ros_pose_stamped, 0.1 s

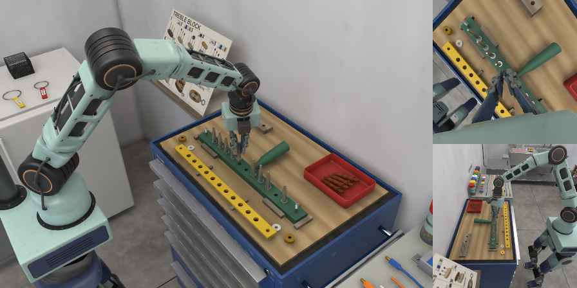R 534 -85 102, 11 23 -97, 90 -43 0, 11. Base. Camera -55 -866 905, 43 65 -63, 81 -58 -6
pose: {position: {x: 0.5337, y: -0.0849, z: 0.1015}, orientation: {x: -0.838, y: -0.531, z: -0.110, w: 0.068}}
gripper: {position: 0.0106}
base: {forward: 0.0000, left: 0.0000, turn_left: 0.000}

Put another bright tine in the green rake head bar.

pose: {position: {x: 0.5341, y: -0.0859, z: 0.0941}, orientation: {x: -0.838, y: -0.531, z: -0.110, w: 0.068}}
gripper: {position: 0.0000}
base: {forward: 0.0000, left: 0.0002, turn_left: 0.000}
